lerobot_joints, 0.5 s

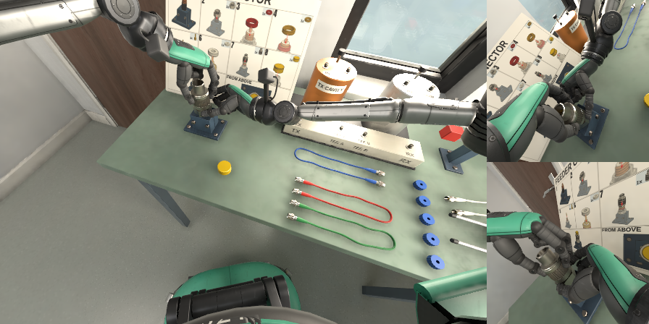R joints 96 48 -109 103 123 10 35, 582 3 76, 1 94 -35, 100 -1 1, 21, tips 17 23 124, 17 74 125, 6 45 62, -10 43 56, -22 42 50. L joints 108 34 -94 88 101 -53 -14, 584 10 114, 0 1 -100, -42 91 1, 36, tips 17 -20 124, 24 -71 126, 7 -72 125, -10 -42 56, -22 -42 51. Torso joints 155. Base. Camera 181 -15 420, 52 -13 -84, -17 -98 4
{"right_j1.pos": 96.0, "right_j2.pos": 48.4, "right_j3.pos": -109.1, "right_j4.pos": 102.8, "right_j5.pos": 122.9, "right_j6.pos": 9.9, "right_j7.pos": 35.0, "right_grip.pos": 22, "right_thumb_x.pos": 17.4, "right_thumb_y.pos": 23.3, "right_thumb_z.pos": 124.3, "right_index_x.pos": 17.0, "right_index_y.pos": 74.0, "right_index_z.pos": 125.3, "right_middle_x.pos": 6.4, "right_middle_y.pos": 44.7, "right_middle_z.pos": 62.4, "right_ring_x.pos": -9.9, "right_ring_y.pos": 43.2, "right_ring_z.pos": 55.7, "right_little_x.pos": -21.7, "right_little_y.pos": 41.7, "right_little_z.pos": 50.5, "left_j1.pos": 107.6, "left_j2.pos": 33.7, "left_j3.pos": -93.7, "left_j4.pos": 88.0, "left_j5.pos": 101.1, "left_j6.pos": -52.6, "left_j7.pos": -13.9, "left_grip.pos": 38, "left_thumb_x.pos": 16.7, "left_thumb_y.pos": -19.9, "left_thumb_z.pos": 124.4, "left_index_x.pos": 23.7, "left_index_y.pos": -71.0, "left_index_z.pos": 125.6, "left_middle_x.pos": 6.5, "left_middle_y.pos": -71.8, "left_middle_z.pos": 125.1, "left_ring_x.pos": -10.0, "left_ring_y.pos": -42.2, "left_ring_z.pos": 56.0, "left_little_x.pos": -21.8, "left_little_y.pos": -41.7, "left_little_z.pos": 51.1, "t1.pos": 155.4, "forward.pos": 0.0, "left.pos": 0.0, "turn_left.pos": 0.0}

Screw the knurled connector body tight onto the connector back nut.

{"right_j1.pos": 95.8, "right_j2.pos": 48.4, "right_j3.pos": -108.8, "right_j4.pos": 102.6, "right_j5.pos": 122.6, "right_j6.pos": 9.6, "right_j7.pos": 35.2, "right_grip.pos": 6, "right_thumb_x.pos": 22.2, "right_thumb_y.pos": 59.5, "right_thumb_z.pos": 110.2, "right_index_x.pos": 19.8, "right_index_y.pos": 40.8, "right_index_z.pos": 113.9, "right_middle_x.pos": 6.4, "right_middle_y.pos": 44.2, "right_middle_z.pos": 62.8, "right_ring_x.pos": -10.2, "right_ring_y.pos": 42.6, "right_ring_z.pos": 56.0, "right_little_x.pos": -21.1, "right_little_y.pos": 41.3, "right_little_z.pos": 50.8, "left_j1.pos": 101.2, "left_j2.pos": 12.4, "left_j3.pos": -82.5, "left_j4.pos": 48.0, "left_j5.pos": 120.3, "left_j6.pos": -91.3, "left_j7.pos": -86.0, "left_grip.pos": 23, "left_thumb_x.pos": 15.2, "left_thumb_y.pos": -48.3, "left_thumb_z.pos": 116.4, "left_index_x.pos": 21.7, "left_index_y.pos": -55.1, "left_index_z.pos": 121.5, "left_middle_x.pos": 6.1, "left_middle_y.pos": -58.2, "left_middle_z.pos": 120.2, "left_ring_x.pos": -10.0, "left_ring_y.pos": -43.2, "left_ring_z.pos": 56.0, "left_little_x.pos": -21.1, "left_little_y.pos": -40.9, "left_little_z.pos": 51.7, "t1.pos": 155.9, "forward.pos": 0.1, "left.pos": 0.1, "turn_left.pos": 0.0}
